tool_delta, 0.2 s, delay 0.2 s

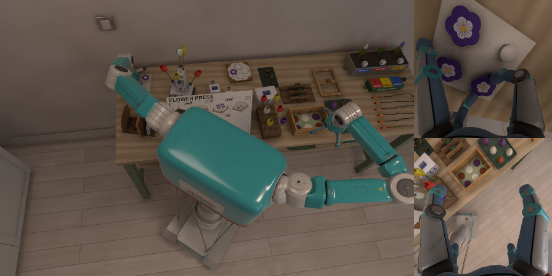R 567 1036 580, 18 94 28, 26 23 -94, 126, tips 0 -80 119, 80 0 119, 0 80 119, -80 0 119. L -375 1376 1026, 1 100 0, 95 -1 -32, 34, tips 0 24 111, 95 0 110, 0 -23 111, -92 0 112. Base. Camera 1390, 4 89 45, 100 -4 0

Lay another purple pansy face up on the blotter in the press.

R500500500t500500501i500500500m500501500r500500501 L500500496500500500497t500499500i496500503m500503499r503500501 B500500500
